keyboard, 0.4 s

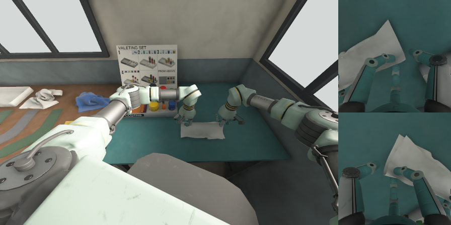R 323 590 403, -1 100 0, -100 -1 0, 24, tips 0 -44 147, 8 1 144, -8 2 144. L 101 590 406, -1 100 0, -100 -1 2, 24, tips 0 44 147, 8 -2 144, -8 -1 144. Base. Head 22 50. Camera 653, 0 77 64, 100 0 0

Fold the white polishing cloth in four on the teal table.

R> f22 w21 x15 L> a1 f22 w20 x15
